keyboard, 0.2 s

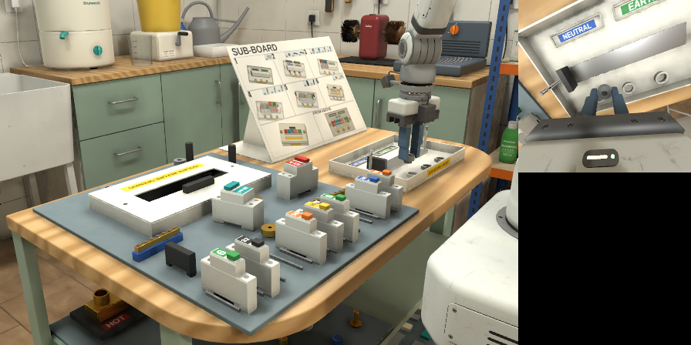R 326 321 1020, 0 100 0, 85 0 53, 26. Base. Camera 373, 0 34 94, 100 1 0

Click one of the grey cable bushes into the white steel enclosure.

> d1 r6 s15 x25
